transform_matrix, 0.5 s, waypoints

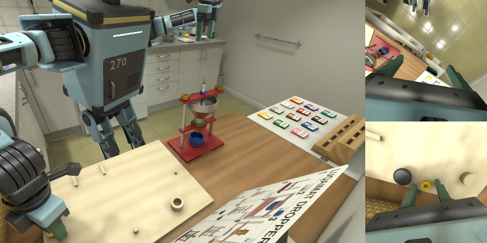R 390 -582 25, 0 0 -100, 100 10 0, 44. L 389 190 349, 0 0 -100, 0 100 0, 110. Base. Camera 730 -638 488, -37 74 -56, 87 49 6
right matrix: -0.099 0.995 -0.003 0.390 0.995 0.099 0.002 -0.582 0.003 -0.003 -1.000 0.025; gripper: 0.044
left matrix: -1.000 -0.002 0.001 0.389 -0.002 1.000 -0.001 0.190 -0.001 -0.001 -1.000 0.349; gripper: 0.110
base: 0.000 0.000 0.000

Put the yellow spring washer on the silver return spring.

right matrix: -0.100 0.995 -0.002 0.390 0.995 0.100 0.000 -0.582 0.000 -0.002 -1.000 0.025; gripper: 0.019
left matrix: -1.000 -0.002 0.007 0.389 -0.002 1.000 -0.003 0.190 -0.007 -0.003 -1.000 0.350
